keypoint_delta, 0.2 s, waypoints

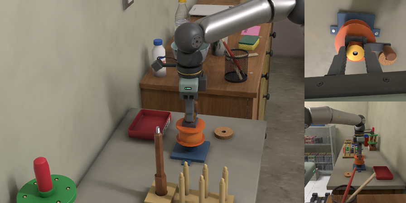R 71 630 1094, 0 100 0, 14 0 99, 30. Camera 1518, -3 47 88, 100 5 0

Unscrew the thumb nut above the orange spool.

R500500500511500530489500471
